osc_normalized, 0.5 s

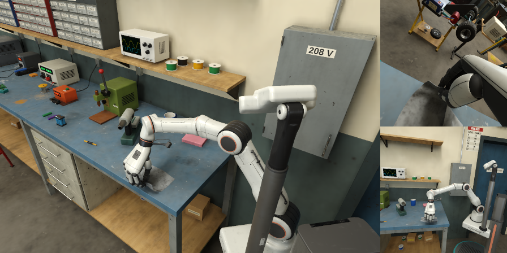R 422 504 957, 11 -13 -98, -64 75 -17, 0, tips 22 63 173, 29 80 177, 6 76 176, -18 75 172, -39 78 155. Camera -478 451 1824, 84 -15 -53, -17 -99 2

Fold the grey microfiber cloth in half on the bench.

[0.030, -0.026, 0.087, -0.024, -0.016, 0.014, 1.00, 0.000, 0.000, 0.000, 0.000, 0.000, 0.000, 0.000, 0.000, 0.000, 0.000, 0.000, 0.000, 0.000, 0.000, 0.000]
